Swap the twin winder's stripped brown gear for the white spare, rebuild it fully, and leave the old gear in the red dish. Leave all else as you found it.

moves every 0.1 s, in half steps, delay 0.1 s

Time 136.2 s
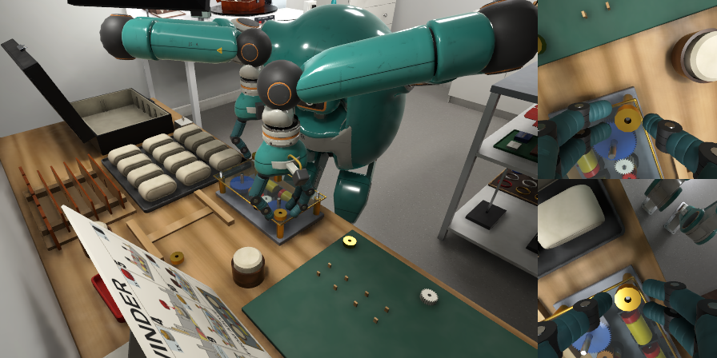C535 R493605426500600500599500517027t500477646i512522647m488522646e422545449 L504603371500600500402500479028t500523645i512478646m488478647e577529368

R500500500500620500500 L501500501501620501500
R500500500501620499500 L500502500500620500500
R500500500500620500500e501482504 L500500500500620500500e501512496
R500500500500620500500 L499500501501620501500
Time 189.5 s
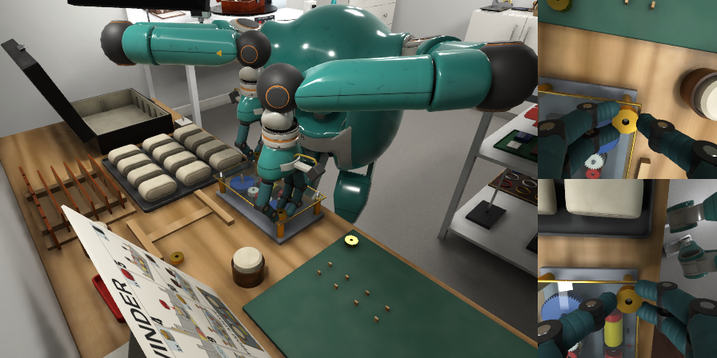C535 R493606426500600500578500562015t500483645i512515646m488515646e422548448 L504604371500600500423500437013t500516645i512485646m488486646e578541364

R501498499500618500500t500521490i500486494m500484493e503480503 L501500501501620501500
R501498499500620500500 L501500501501618501500
R503500497500620500500 L503498500500618500500
R503500497500620500500 L503500500500620500500e499508499
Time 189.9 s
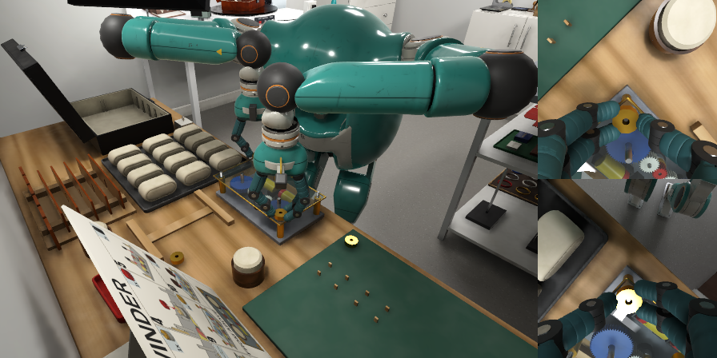C535 R493606426500600500598500479015t500483645i512514646m488515646e422545449 L504604371500600500402500520013t500516645i512485646m488487646e579544363

R501498496499620501500 L501500499501620501500
R501498496499618501500 L501498499501618501500
R501498496500618500500e501480504 L501498499500618500500
R499498496500620500500 L499500499500620500500e497502500
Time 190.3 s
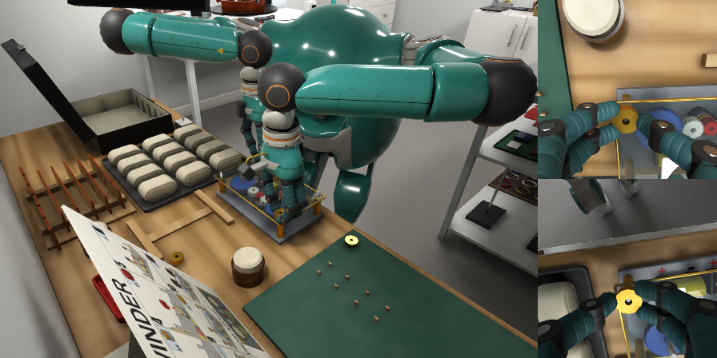C535 R494606426500600500547500412015t500483645i512514646m488515646e423542449 L505604371500600500452500588013t500516645i512485646m488487646e579546363

R499498496499620501500 L499498499501620501500
R499498496499620501500 L499498499501618501500
R499498496500620500500 L499500499501618501500
R499498496500620500500 L499500499500620500500
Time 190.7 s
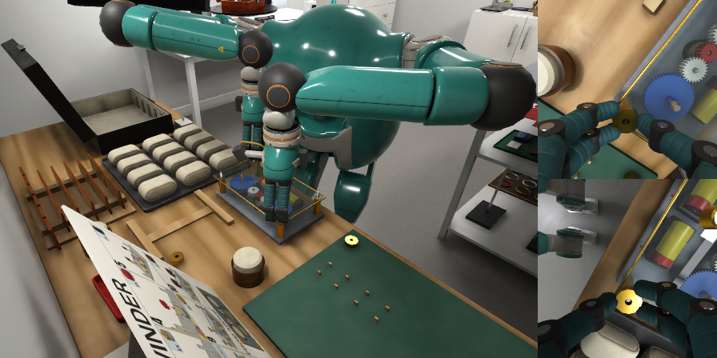C535 R494606426500600500462500408015t500483645i512514646m488515646e424538449 L505604371500600500537500593013t500516645i512485646m488487646e579548363

R497498497499620501500t500516493i500490496m500488495e503480506 L497498500500620500500t500485494i500512496m500511496e496504501
R497498497499618501500t500506498i500497499m500496499 L497498500501618501500t500495498i500504499m500504499
R499498499500610500500t500499500i500501500m500501500 L497498500501610501500t500501500i500499500m500499500
R499498499500570500500t500498500i500502500m500502500 L496500501500570500500t500502500i500498500m500498500
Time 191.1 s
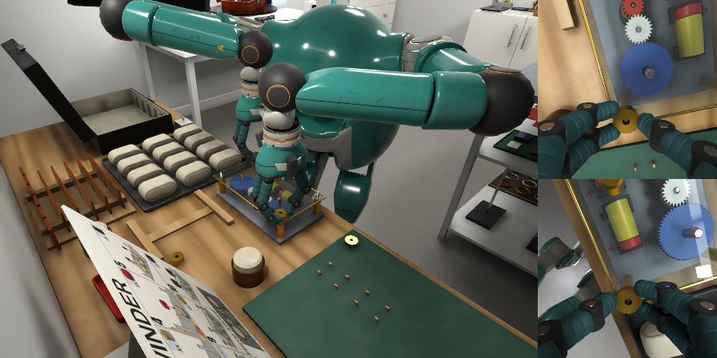C535 R494606426500600500405500470016t500482645i512514646m488516646e424535450 L505604371500600500595500531015t500517645i512485646m488486646e579549362

Rt500497500i500503500m500503500 Lt500502500i500497500m500496500
R499500501500504500500t500497500i500504500m500503500 L499500501500504500500t500503500i500496500m500496500
R500500500500494500500 L500500500500492500500t500502499
R500498500500452500500i500503500m500503500 L500496500500452500500
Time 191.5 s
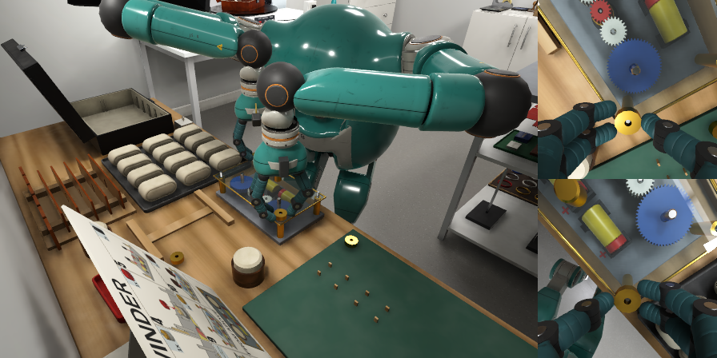C535 R494606426500600500400500490023t500478646i512518646m488519647e424534450 L505604371500600500599500511022t500521646i512481646m488483646e578550362

R500494500500406500500i500503501e497504500 L501494499500408500500i500498500m500497500e501486501
R500494500500386500500 L501494499500386500500
R500498500500382500500m500501500 L500498500500382500500t500501500m500497500
R500502500500380500500i500501500 L500500500499380499500t500501501i500499500
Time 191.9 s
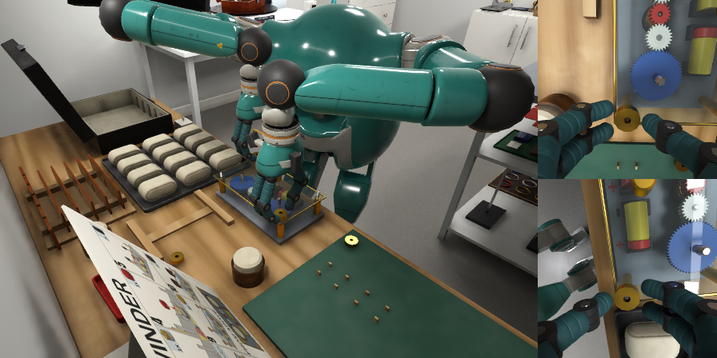C535 R494605426500600500428500431026t500478646i512521647m488521647e424535450 L505603371500600500571500570026t500522645i512479646m488480646e579548363

R500500500499380499500e496512499 L500500500499382499500e499488499
R500500500500382500500 L500500500500382500500
R500500500500382500500 L500500500500380500500
R500500500500382500500 L500500500499382499500
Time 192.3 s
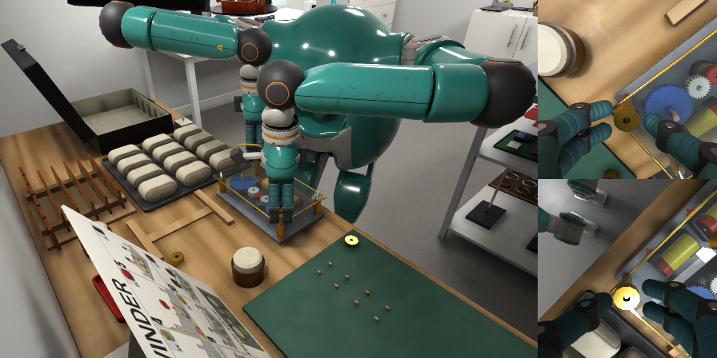C535 R494605426500600500507500400027t500478646i512521646m488521647e423539450 L505603371500600500491500600028t500523646i512479646m488478646e579547363

R500500500500380500500e499510499 L500500500499382499500e503484503
R500500500500380500500 L500500500499382499500
R500500500500382500500 L500500500500380500500
R500500500500382500500 L500500500500382500500
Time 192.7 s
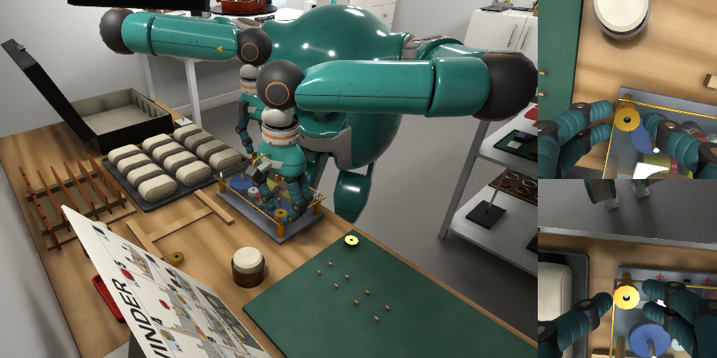C535 R494605426500600500582500442027t500478646i512521646m488521647e423542449 L505603371500600500418500557028t500523646i512479646m488478646e578544363

R500500500500382500500e501512496 L501500499499382499500
R499500501500380500500 L500500500499382499500
R500500500500380500500 L500500500499382499500e501480504
R500500500500382500500 L500500500499380499500
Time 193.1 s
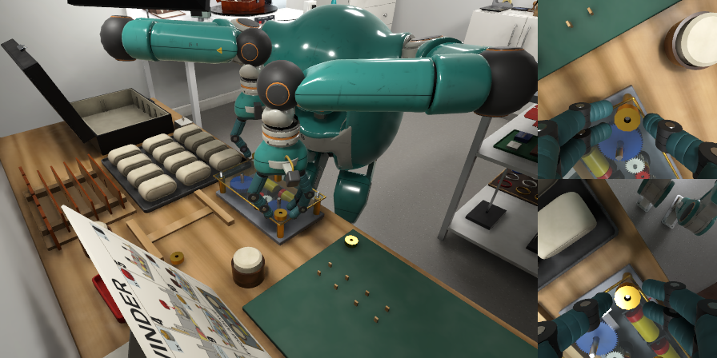C535 R494605426500600500597500526027t500478646i512521646m488521647e422546448 L505603371500600500403500474028t500523646i512479646m488478646e579543364

R500500500500382500500 L500498500499380499500
R500502500500380500500e500512497 L500500500500382500500
R500500500500380500500 L500500500497382500500
R500502500500382500500 L501502499499382499500
